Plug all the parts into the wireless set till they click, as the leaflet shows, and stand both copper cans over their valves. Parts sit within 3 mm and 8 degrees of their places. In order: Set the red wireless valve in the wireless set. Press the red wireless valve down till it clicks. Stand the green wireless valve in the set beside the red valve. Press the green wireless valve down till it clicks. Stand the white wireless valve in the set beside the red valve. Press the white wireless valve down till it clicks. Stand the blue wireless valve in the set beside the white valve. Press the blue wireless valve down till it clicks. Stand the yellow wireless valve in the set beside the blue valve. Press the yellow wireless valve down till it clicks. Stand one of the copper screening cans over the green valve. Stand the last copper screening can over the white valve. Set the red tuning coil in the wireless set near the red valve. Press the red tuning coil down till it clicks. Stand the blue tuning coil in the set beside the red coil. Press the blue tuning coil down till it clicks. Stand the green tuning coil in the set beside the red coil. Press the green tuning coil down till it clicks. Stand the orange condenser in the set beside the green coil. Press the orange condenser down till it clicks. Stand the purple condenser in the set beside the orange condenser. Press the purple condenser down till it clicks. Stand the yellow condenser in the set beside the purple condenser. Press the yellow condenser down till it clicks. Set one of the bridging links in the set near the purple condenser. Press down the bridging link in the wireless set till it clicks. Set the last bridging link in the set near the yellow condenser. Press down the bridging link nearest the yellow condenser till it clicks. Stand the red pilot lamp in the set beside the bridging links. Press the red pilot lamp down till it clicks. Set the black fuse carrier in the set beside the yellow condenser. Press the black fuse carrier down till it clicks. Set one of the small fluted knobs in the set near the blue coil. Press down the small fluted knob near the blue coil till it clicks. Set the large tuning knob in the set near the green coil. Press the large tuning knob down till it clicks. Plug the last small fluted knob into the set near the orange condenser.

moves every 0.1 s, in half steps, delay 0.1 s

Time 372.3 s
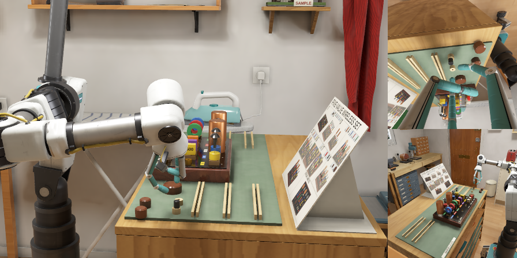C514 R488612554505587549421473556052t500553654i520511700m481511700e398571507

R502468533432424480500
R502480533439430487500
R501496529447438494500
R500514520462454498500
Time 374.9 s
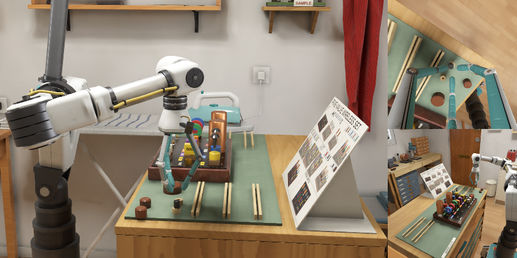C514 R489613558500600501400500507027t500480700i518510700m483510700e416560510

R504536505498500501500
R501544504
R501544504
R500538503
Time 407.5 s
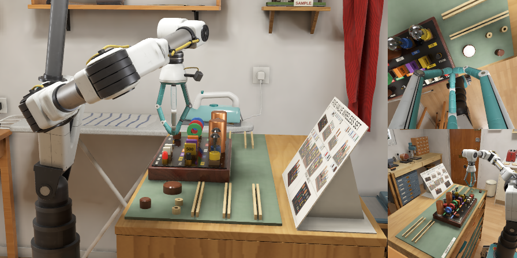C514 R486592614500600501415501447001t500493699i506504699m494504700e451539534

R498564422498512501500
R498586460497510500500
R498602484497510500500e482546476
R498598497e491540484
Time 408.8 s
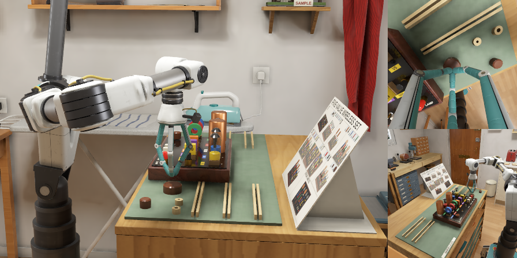C514 R485617597500600500410500456001t500493699i506504699m494504700e441553522

Rt500482500i518510500m483510500
Rt500482500i514508500m484509500
hold
Rm493504500
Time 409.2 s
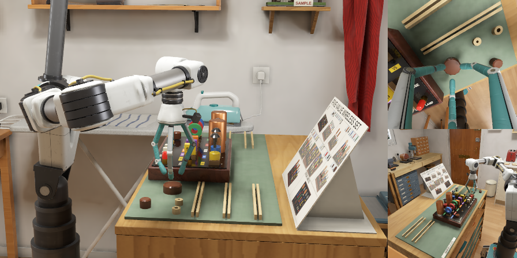C514 R485617597500600500410500456046t500471700i526515700m474515700e441553522

hold
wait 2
R500506503
R500514503
R500526503
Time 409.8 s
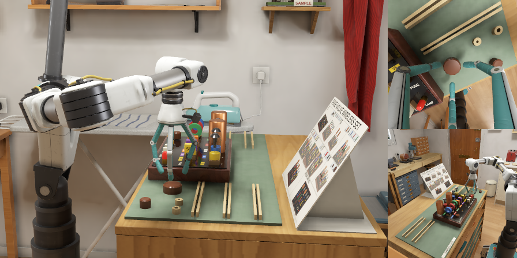C514 R485617597500600500410500456062t500462700i532518700m468519700e441553521

R500534503
R500540503
R498542501
R498536501
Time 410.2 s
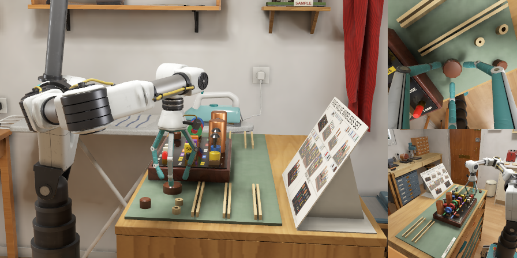C514 R486622597500600500410500456062t500462700i532518700m468519700e442556521

R498528501
hold
hold
hold
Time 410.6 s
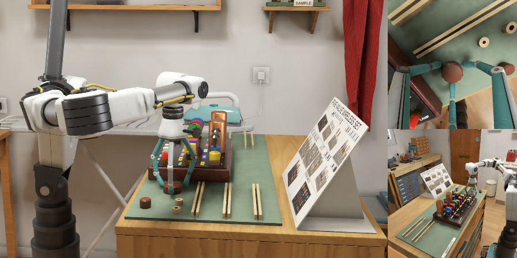C514 R486628597500600500410500456062t500462700i532518700m468519700e442558521

hold
Rt500514500i489494500m511494500
Rt500517502i483490501m517490501
R498498504t500517502i483490501m517490501
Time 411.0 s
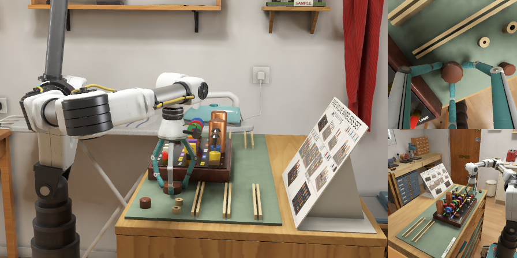C514 R486628597500600500410500456050t500469700i527516700m472516700e442558521

Rt500517501i482489500m517490501
Rt500522498i479487497m520487498
Rt500522497i478486496m521486497
hold
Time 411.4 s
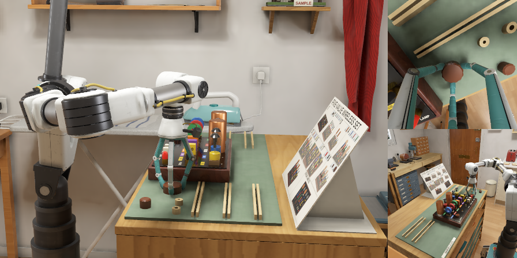C514 R486627598500600500410500456045t500473705i525516705m474516705e442558521

Rm520485495
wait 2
R498488501
R498466501500498500500
R498432501500494500500
R497398502499490498500e492460503
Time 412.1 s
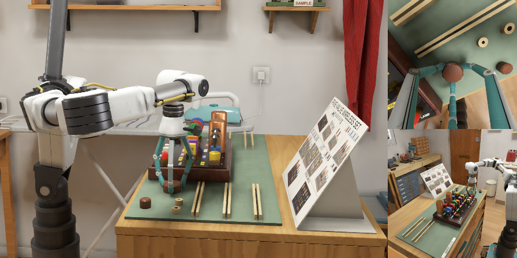C514 R486625597499600500410500456045t500473705i525516705m474516705e442557521

R497376502499486498500
R497370507499484498500
R496382522500482500500
R497402544500482500500
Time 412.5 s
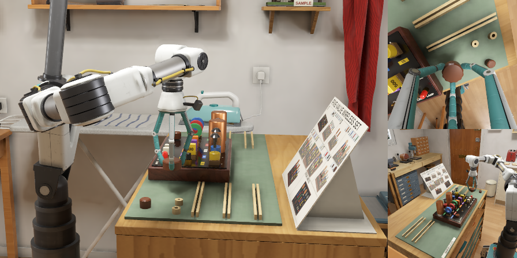C514 R486606598500600500414501449045t500473705i525516705m474516705e441550522

R496422580500480500500e547450552
R495438612500476500500e567448572
R495456640500474500500e579446589
R493468655500472500500
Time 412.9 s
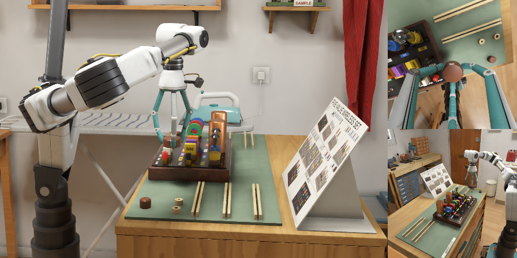C514 R485594610500600500421500439045t500473705i525516705m474516705e448542530

R493480661500470500500
R492490663500470500500
R493496665502470499500e577474627
R492498663502470499500e568476631
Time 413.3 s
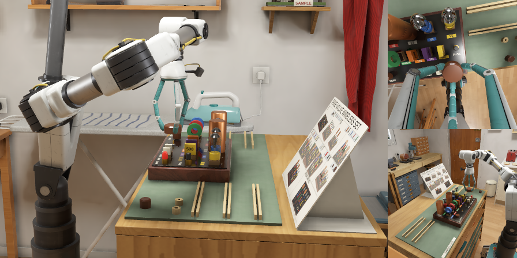C514 R485591636500600500432500427045t500473705i525516705m474516705e463534549

R490500665502470499500e558478636
R491502662502472499500
R492506653502474499500
R493510641502478499500
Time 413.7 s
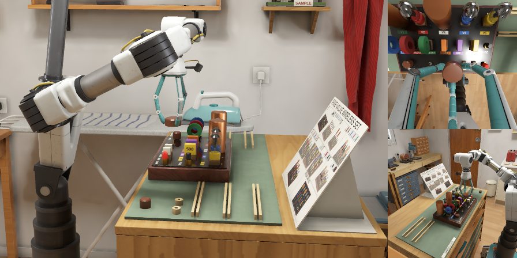C514 R484591662500600500444500417045t500473705i525516705m474516705e474530572

R493520613502482499500
R494530583502486499500
R496552550502488499500
R498570524502490499500
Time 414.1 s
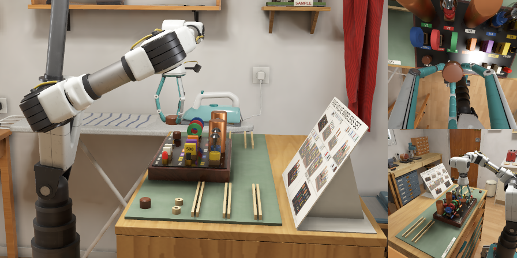C514 R484595680500600500453500412045t500473705i525516705m474516705e479530590

R499576508500492500500
R500566503
R497542502
R497522502
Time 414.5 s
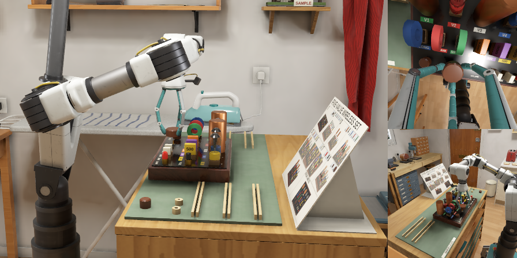C514 R484606681500600500457500410045t500473705i525516705m474516705e482536593

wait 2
R498498501
hold
R500498503
R501502504497500502500
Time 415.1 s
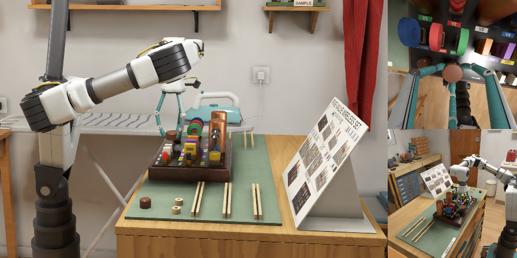C514 R484608681500600500457500410045t500473705i525516705m474516705e482537593

R502504506495500504500
R501506504
R498506504
R497506502
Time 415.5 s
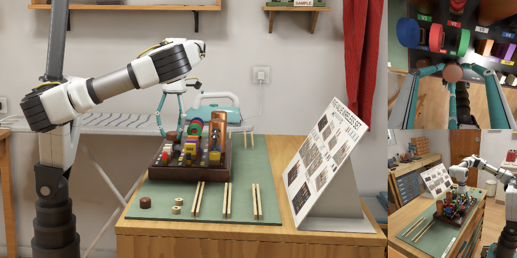C514 R484609681499600498457498410045t500473705i525516705m474516705e483538594

R497506502
R500508503
R500508503e500500497
R498508501
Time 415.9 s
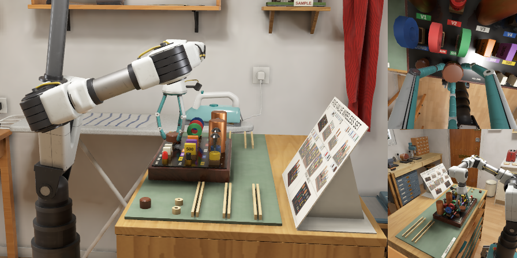C514 R484610681499600498457498410045t500473705i525516705m474516705e483538594

R497506502
R498506501
R500506503
R500506503
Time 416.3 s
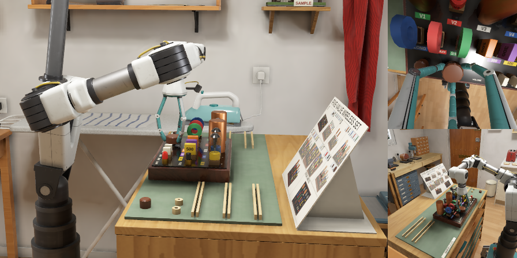C514 R484612681499600498457498410045t500473705i525517705m474516705e483538594

R497506502
R497508502
R498508501
R498508501
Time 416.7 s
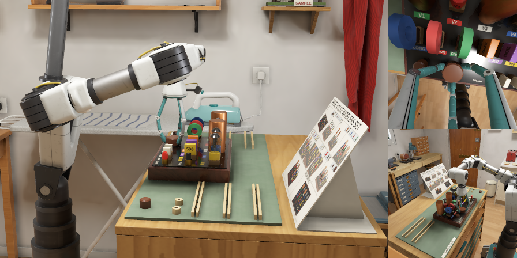C514 R484613682499600498457498410045t500473705i525517705m474516705e483539594

R498510501
R498512501
R498514501
R500498503
hold
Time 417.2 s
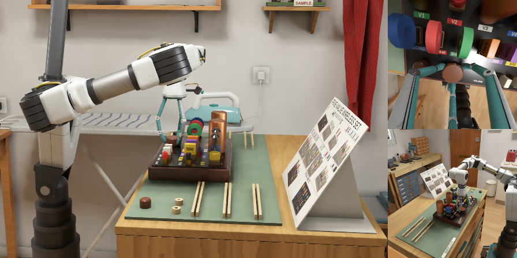C514 R484613682499600499457498410045t500473705i525517705m474516705e483539594

hold
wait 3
Rt500502499i499499500m500499500
Rt500481498i508505500m492505500
Rt500483498i511506500m488507500
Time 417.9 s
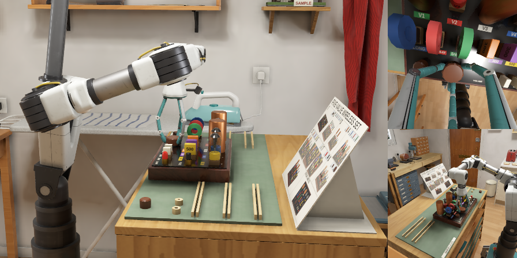C514 R484613682499600498457498410046t500473705i525517705m473517706e483539594

R497500502t500481498i512506500m488507500
Rt500492498i503500498m498501498
Rt500502498i498497496m504497496
Rt500508498i497497496m504496496
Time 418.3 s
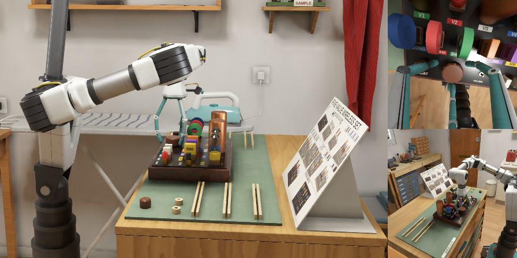C514 R484613682499600498457498410077t500452702i536523705m462523705e483539594

Rt500508498i499498496m502498496
Rt500505499
hold
hold
